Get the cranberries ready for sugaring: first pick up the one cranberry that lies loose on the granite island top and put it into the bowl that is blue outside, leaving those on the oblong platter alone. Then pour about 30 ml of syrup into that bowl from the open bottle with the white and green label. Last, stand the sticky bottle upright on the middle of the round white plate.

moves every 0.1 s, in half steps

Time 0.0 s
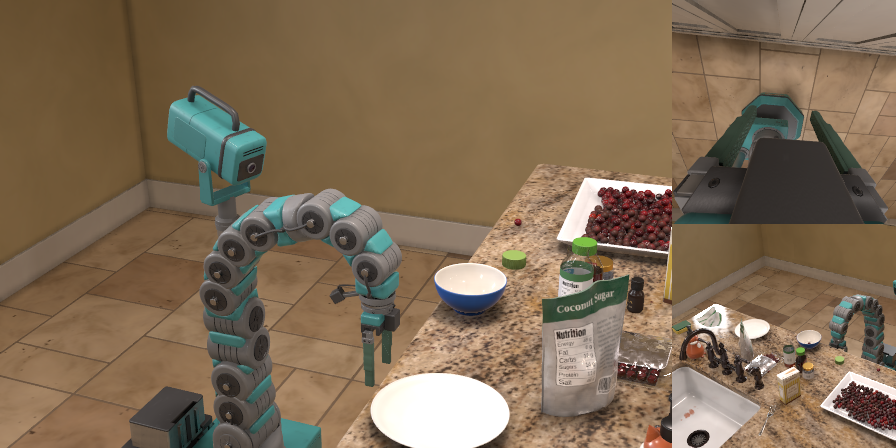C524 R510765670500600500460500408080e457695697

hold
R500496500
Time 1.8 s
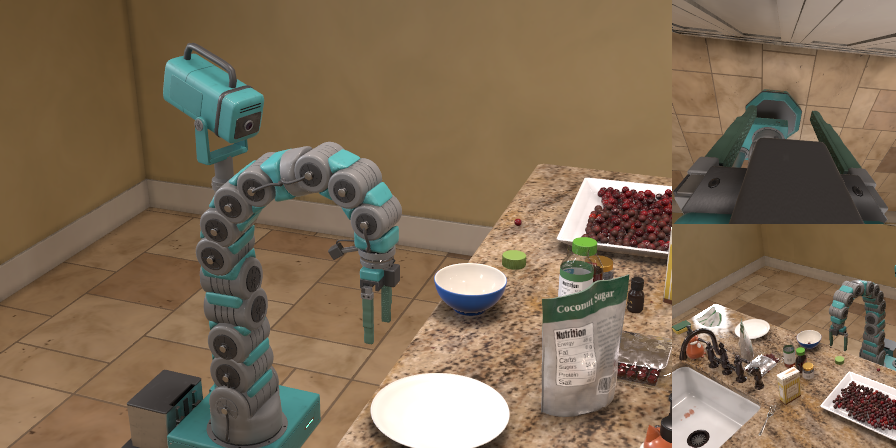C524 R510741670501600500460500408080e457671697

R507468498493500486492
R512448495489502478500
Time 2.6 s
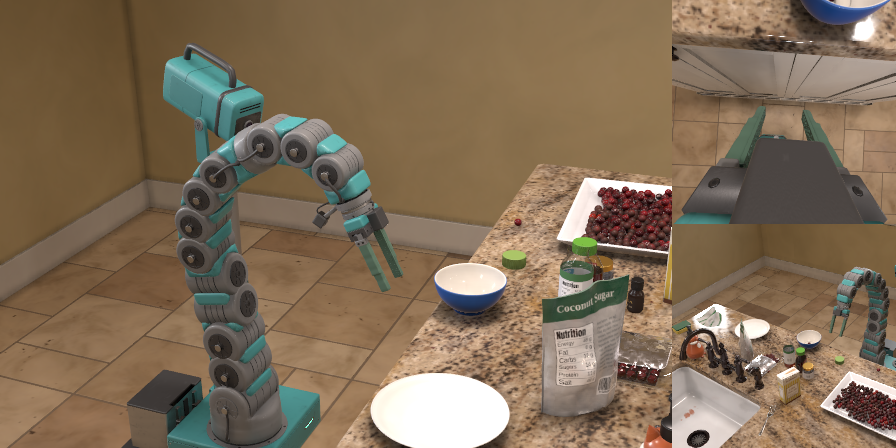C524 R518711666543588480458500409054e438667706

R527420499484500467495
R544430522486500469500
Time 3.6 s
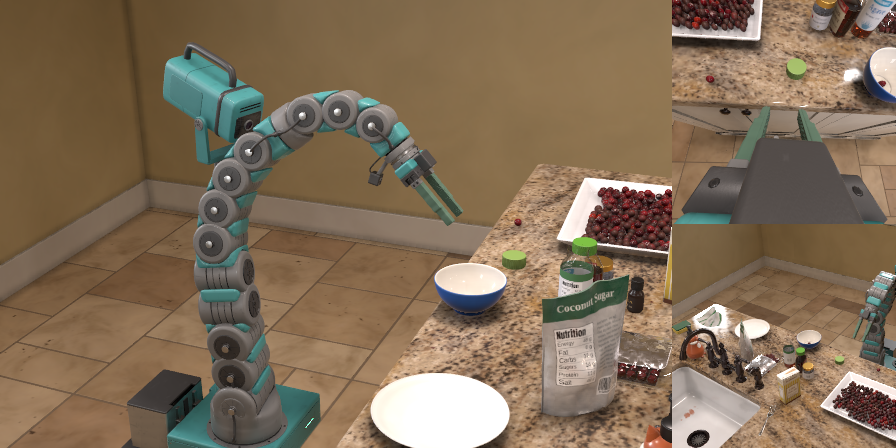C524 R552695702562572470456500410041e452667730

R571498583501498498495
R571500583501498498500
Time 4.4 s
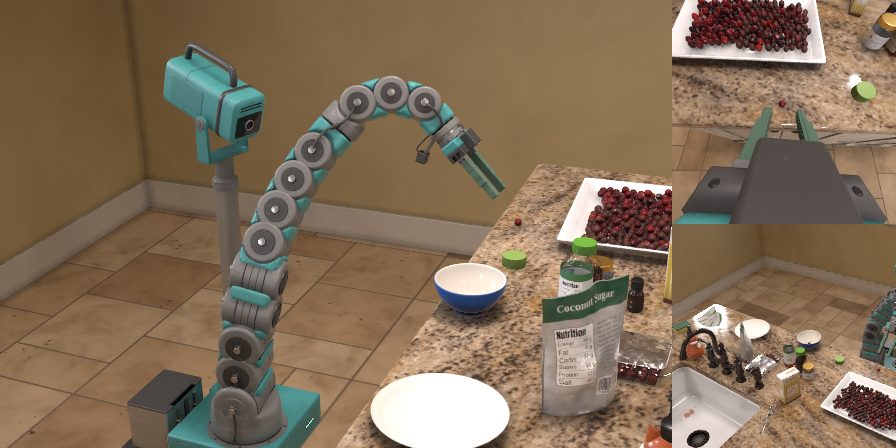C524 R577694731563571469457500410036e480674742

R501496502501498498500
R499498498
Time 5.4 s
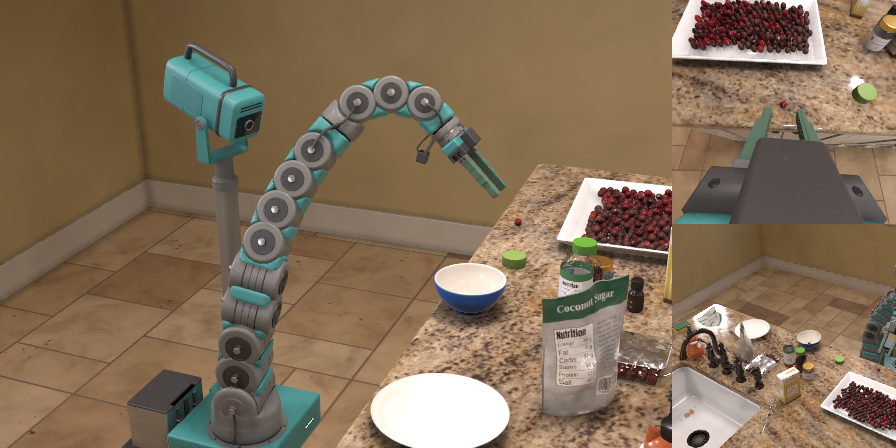C524 R577694731564571470457500410036e480674742

R515522490500500500496
R523538485
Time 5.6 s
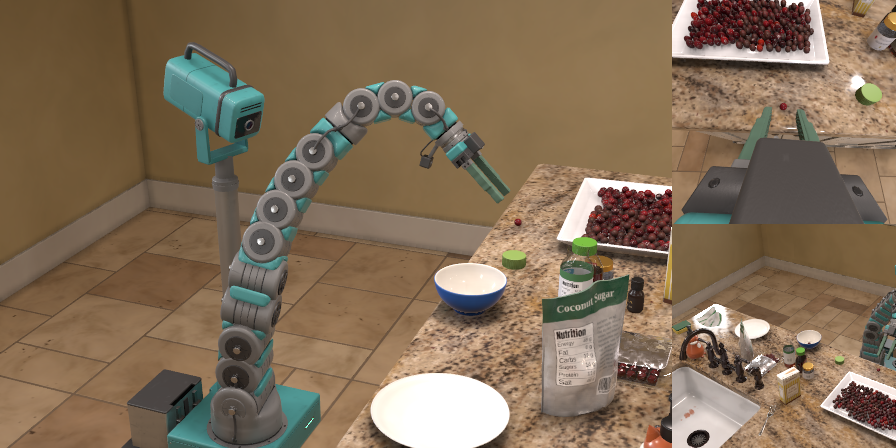C524 R580698730564571470457500410032e481674742

R530548481
R529546483
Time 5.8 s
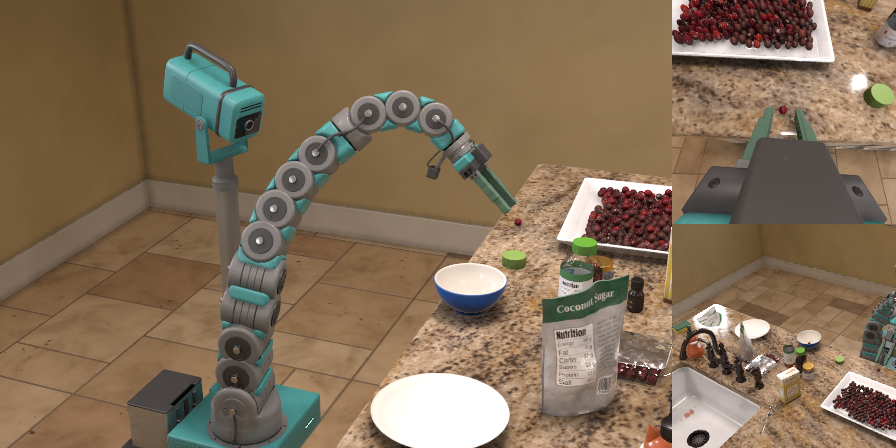C524 R583704728564571470457500410032e482676742

R523538485
R516528488
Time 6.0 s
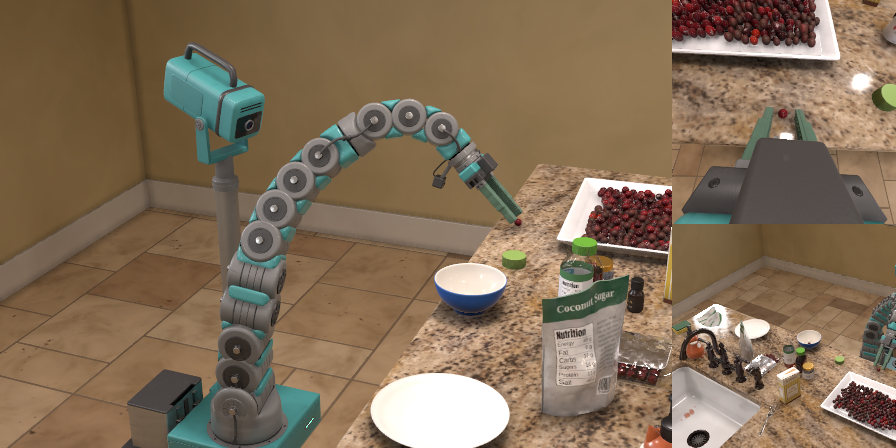C524 R586708727564571470457500410032e484677742

R512518493
R505508495
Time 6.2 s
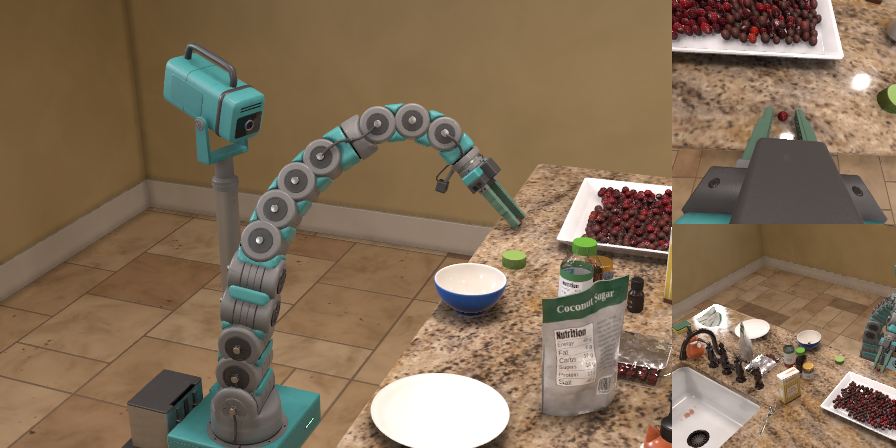C524 R587710726564571470457500410032e485678742

hold
hold
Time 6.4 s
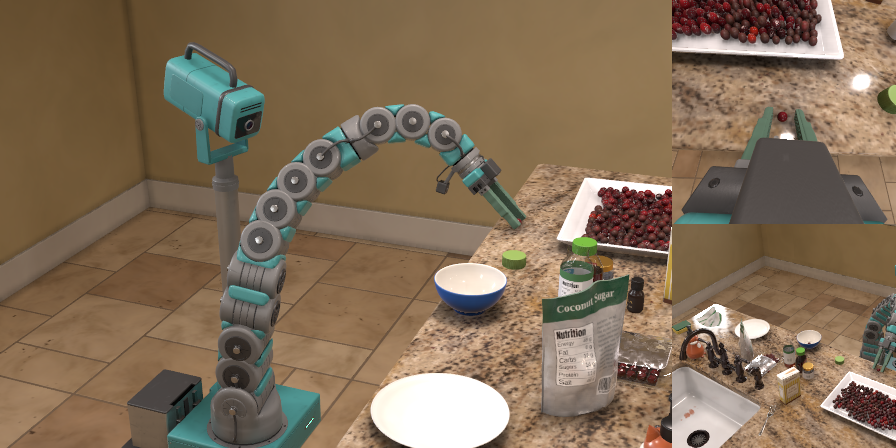C524 R587710726564571470457500410032e484678742

R498498499500500500497
R498498499500500500496
hold
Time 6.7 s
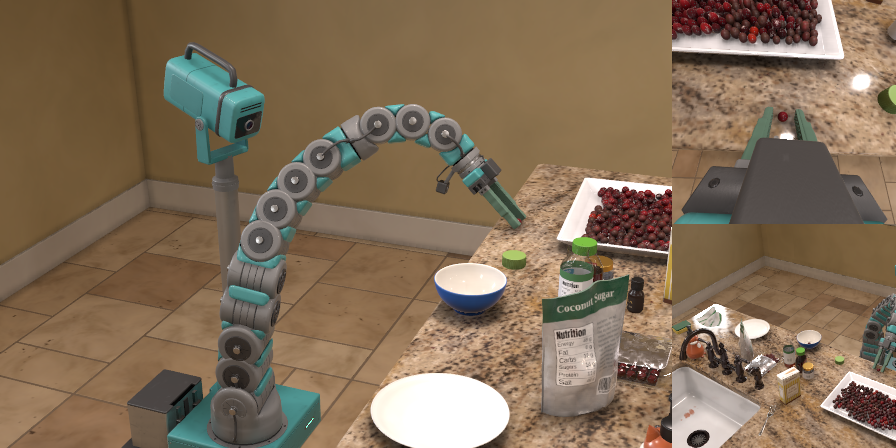C524 R587710726564571470457500410029e485678742

hold
R498498499500500500497
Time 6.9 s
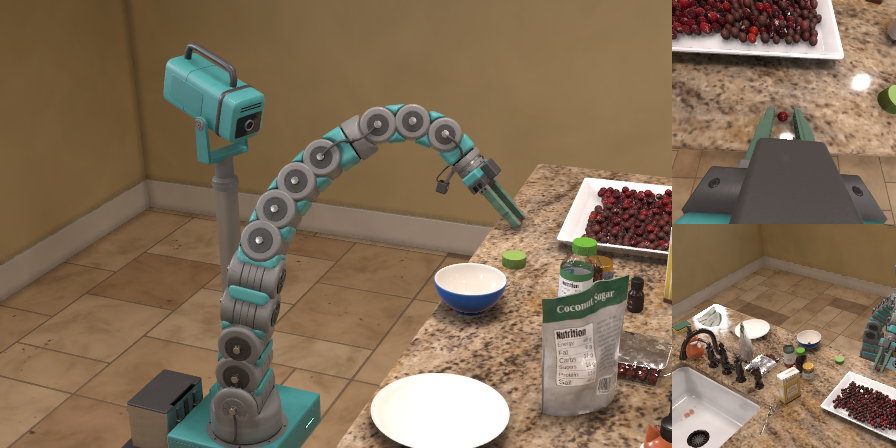C524 R587710726564571470457500410028e485678742

hold
R499498498500500500497
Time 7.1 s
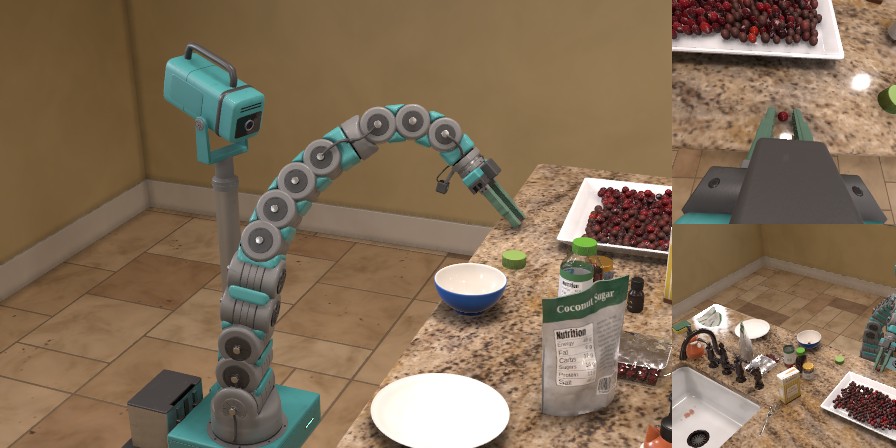C524 R587710726564571470457500410025e485678742

hold
R498498499500500500497
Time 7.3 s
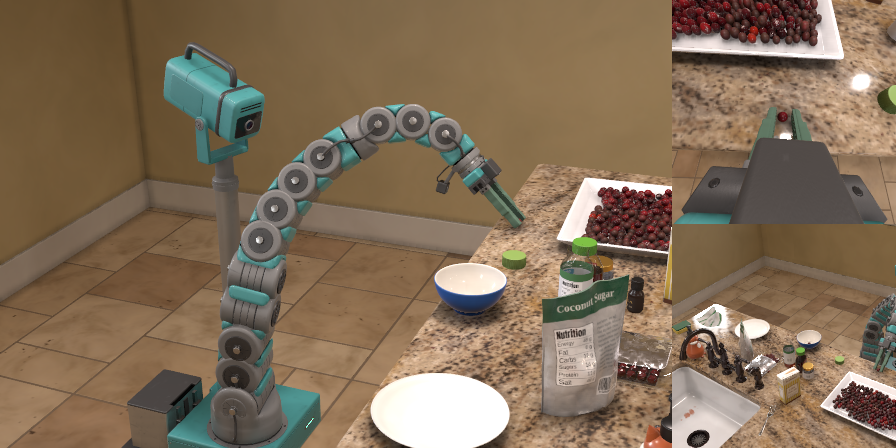C524 R587710726564571470457500409022e485678742

hold
R498498499500500500497
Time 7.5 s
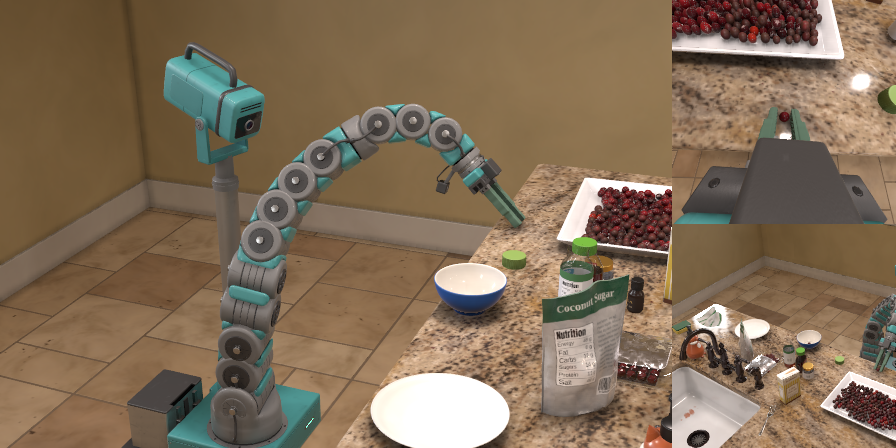C524 R587710726564571470457500410019e485678742

hold
R499498498501500498497
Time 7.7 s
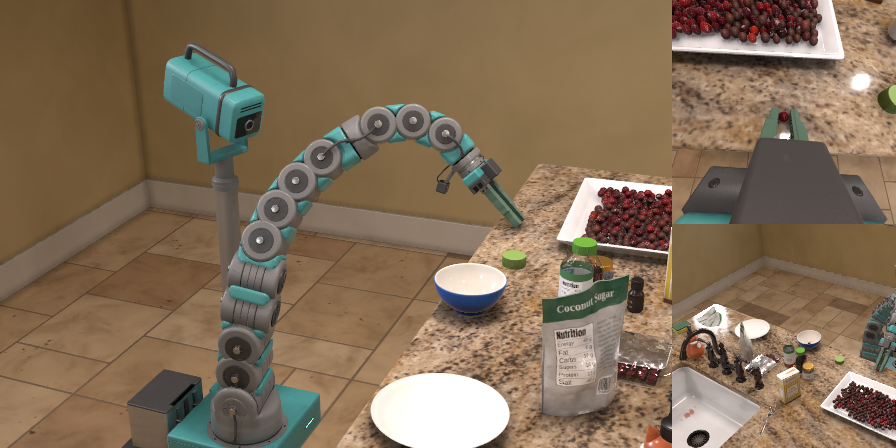C524 R587710726564571470457500410016e485678742

hold
hold
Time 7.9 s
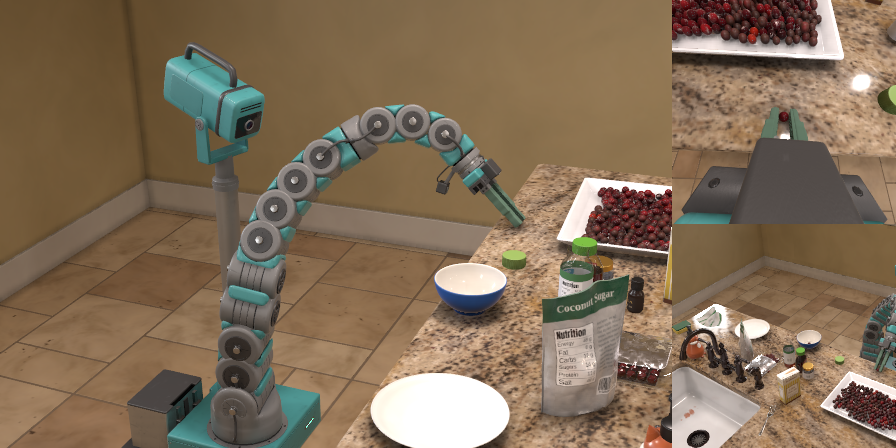C524 R588710726564571470457500409015e484678742

hold
R491482502
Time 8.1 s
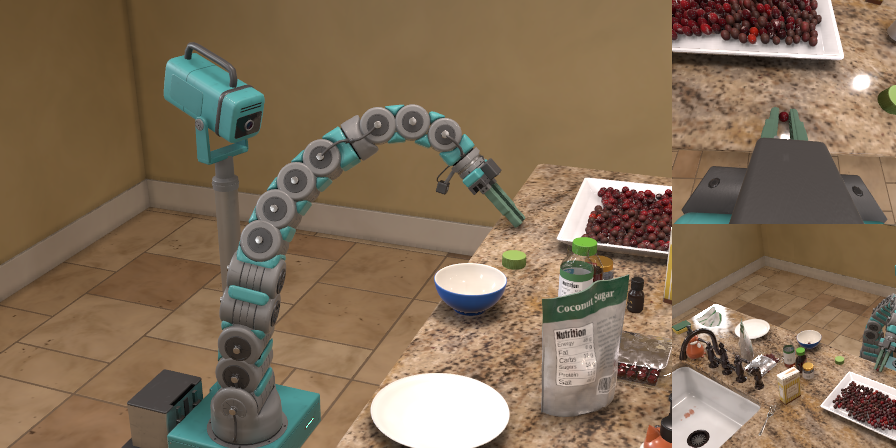C524 R588710726564571470457500409015e484678742

R485462502
R475444491500502500500
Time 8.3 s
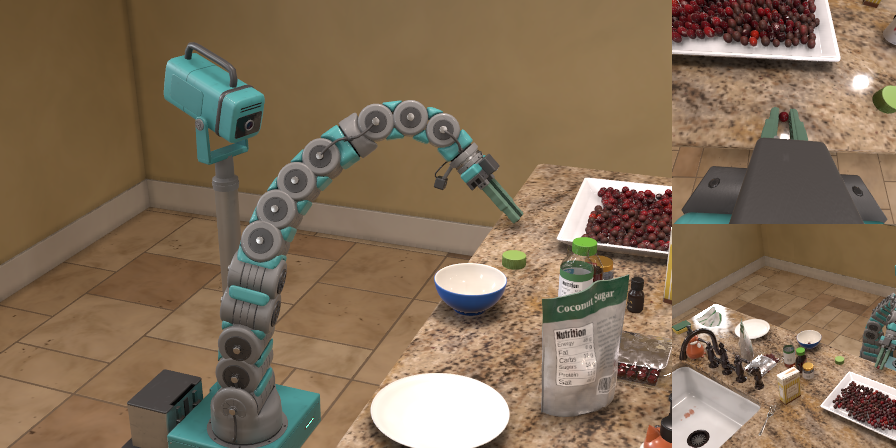C524 R586706726564571470457500410015e484677742

R467436475
R466450443501504502500
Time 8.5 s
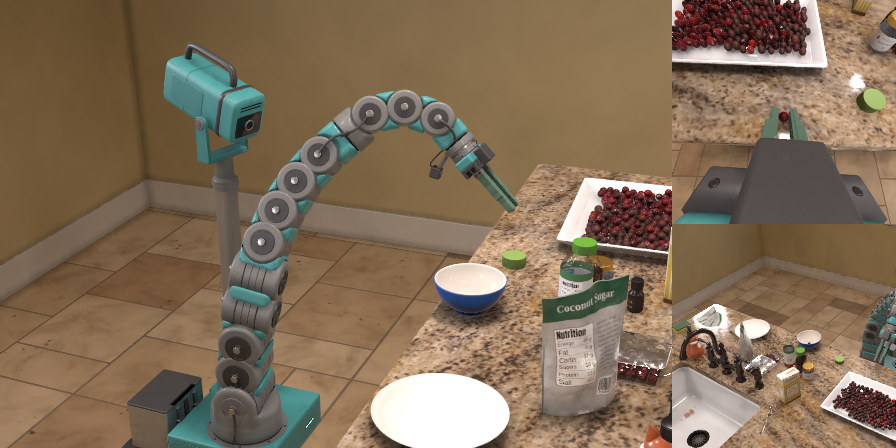C524 R583699724564571469457500410015e483675739

R464470418503504505500
R464480403503506505500
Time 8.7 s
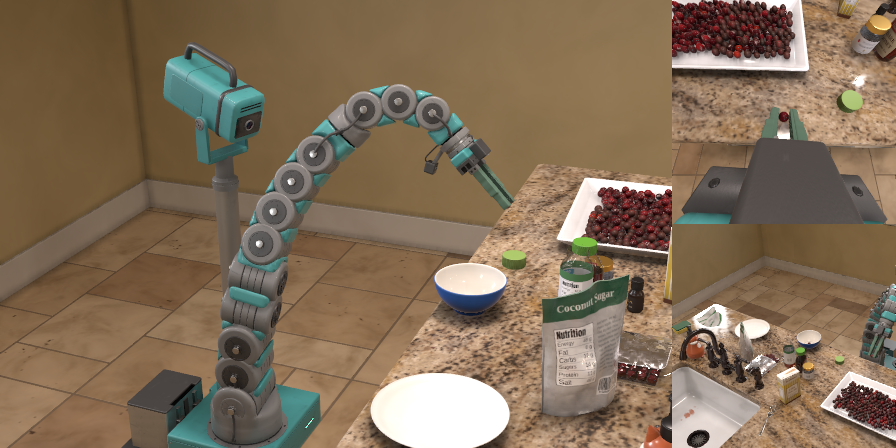C524 R579696715562572469455500411015e481672734

R464480403501506504500
R466482404501506504500
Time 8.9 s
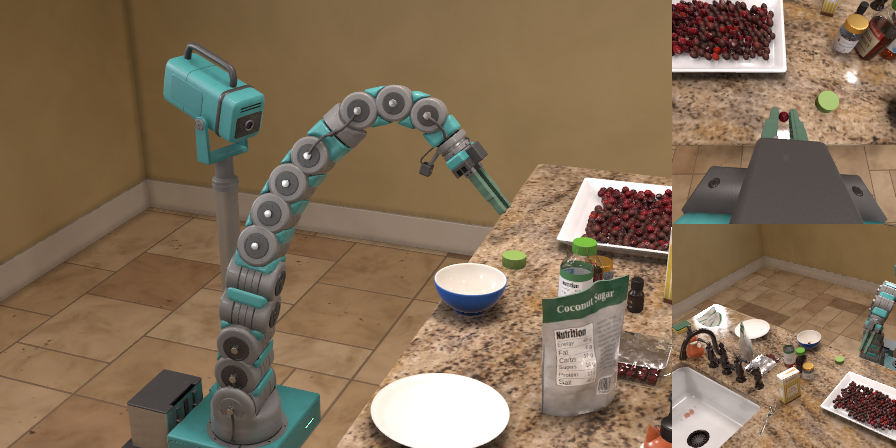C524 R575694704560574469453500411015e480670728

R465484401501506504500
R464486403503506505500
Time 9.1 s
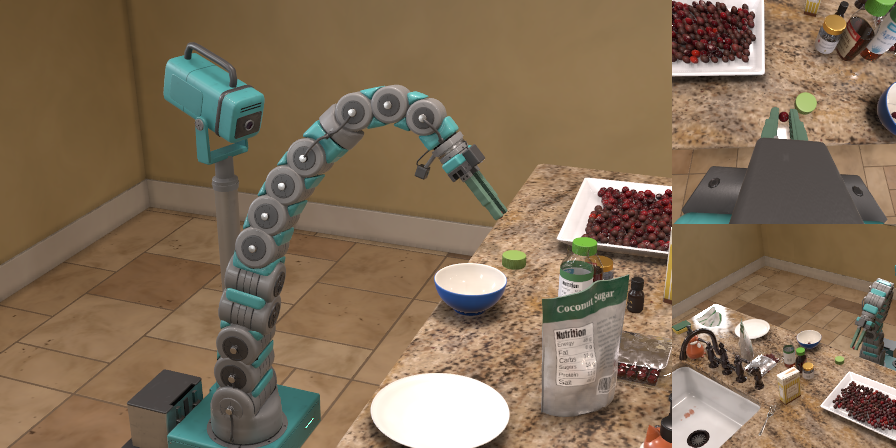C524 R572692693558575468452500412015e478669722

R462490403503506505500
R464494403501506504500
